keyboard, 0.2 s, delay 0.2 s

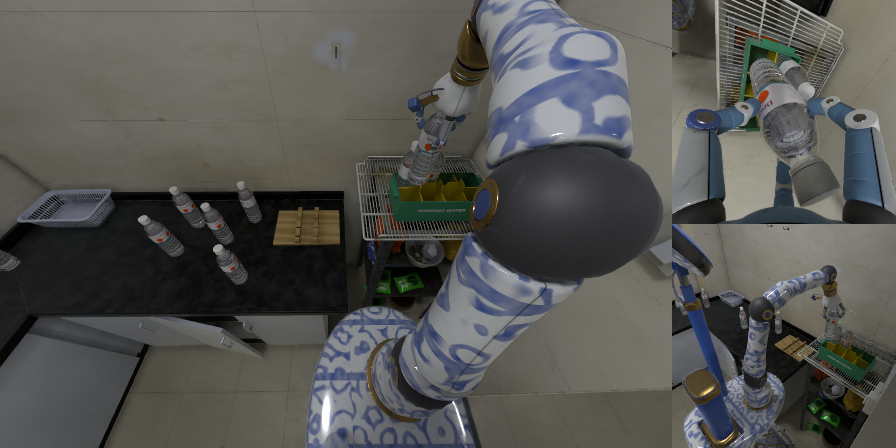R 242 286 509, 7 93 36, 20 -37 91, 57, tips 0 -37 146, 33 19 146, -30 17 146. Base. Head 0 52. Camera 849, 0 78 62, 100 0 0

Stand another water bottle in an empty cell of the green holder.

> d47 f3 w11 e5 x15
